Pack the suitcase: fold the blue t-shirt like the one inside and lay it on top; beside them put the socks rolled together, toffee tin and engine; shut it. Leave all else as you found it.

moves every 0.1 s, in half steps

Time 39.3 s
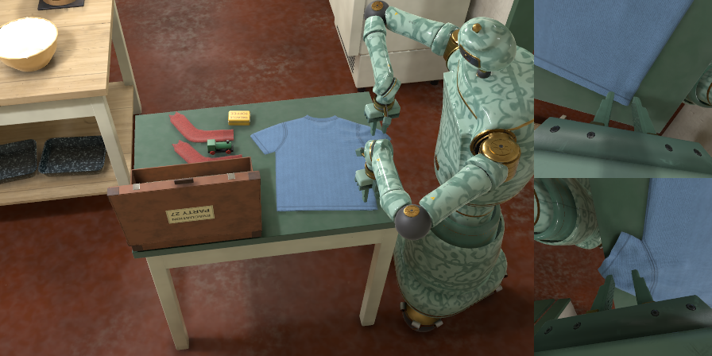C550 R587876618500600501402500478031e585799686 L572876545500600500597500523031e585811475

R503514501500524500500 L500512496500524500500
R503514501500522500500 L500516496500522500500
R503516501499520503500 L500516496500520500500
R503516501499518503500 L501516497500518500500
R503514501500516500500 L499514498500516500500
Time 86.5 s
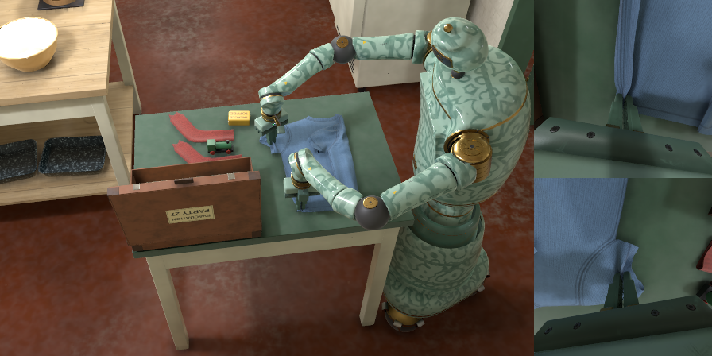C550 R492884615499600500419499442004e552808649 L516883542499600500600501510004e560816486

R508492502 L506500499500500500500
R511486503499504503500 L507498501499500503495
R513482502500506504500 L507496501
R514478501501506506500 L507494501498502505500
R514478501499508507500 L507492501499502507500
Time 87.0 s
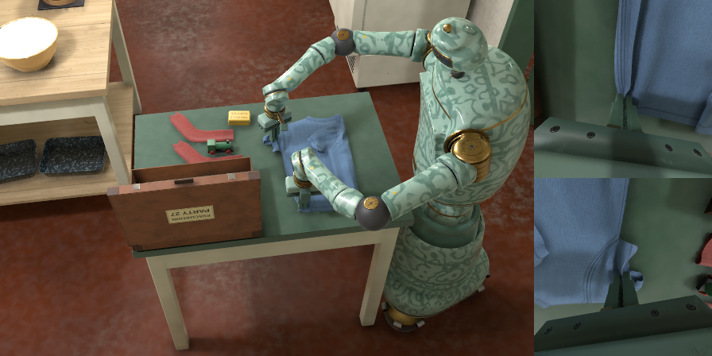C550 R495880616496600500416497445004e553804656 L517882542496600499600504509002e561815485

R517480502499508507500 L507490501499500507500
R522478502499510507500 L507490501499500507500
R524478503499512510500 L509492500500500509500
R526478502499512510500 L510492501500500512500
R529480502499514510500 L513490502500500512500
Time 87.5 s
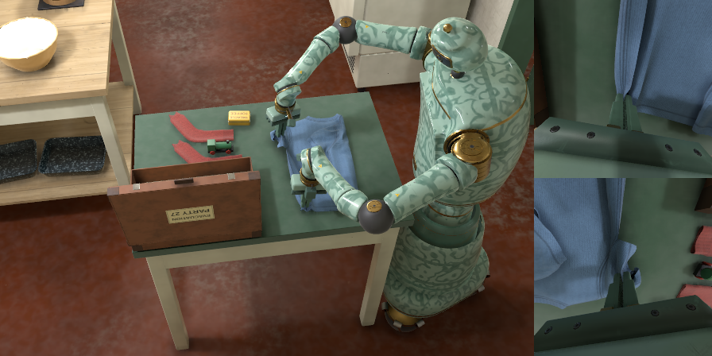C550 R500875616487599500412489454004e555799665 L519880543488599499599512509002e563814482

R531480503498516513500 L512490500498500513500
R534482504499516514500 L512492500498500513500
R534482504499518514500 L513494502499500514500
R539484504500520516500 L514494501497500515500
R540484503498520517500 L516494500497500515500
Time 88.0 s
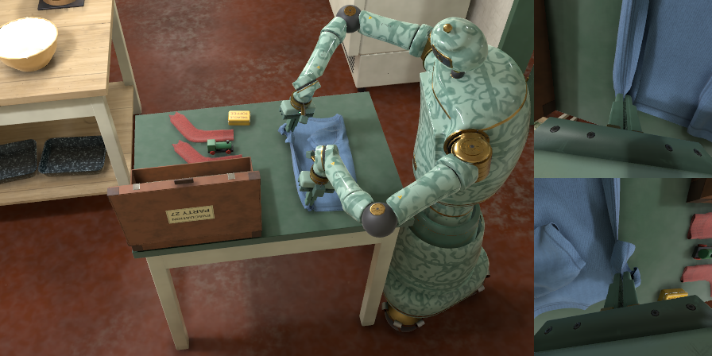C550 R509870617474597502408476469004e559794674 L522878543475597498596525509002e564813478

R541486505498520517500 L516494500498500517500
R541490505498522517500 L517494502498500517500
R541492505501522518500 L516496500498500517500
R543494504501522518500 L516496500498500517500
R543496504498522517500 L516498500498500517500
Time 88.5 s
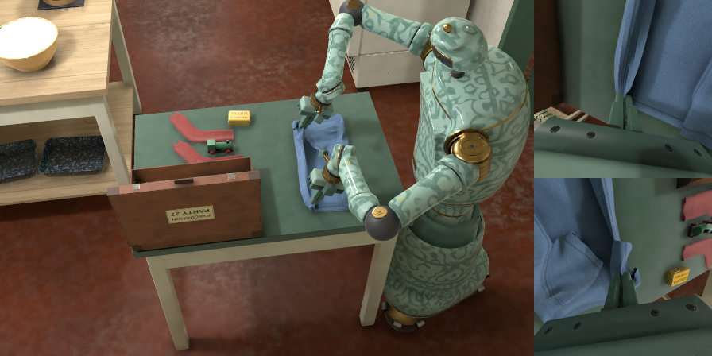C550 R520867618459591508409460487004e562792678 L526877543460592496591540508002e566814476

R543498504496522518500 L515498503498500517500
R541500505499522519500 L515500503498500517500
R539502504500520516500 L517500502500502516500
R538504502500520516500 L516500500500502516500
R539508504500518516500 L513500499499500514500
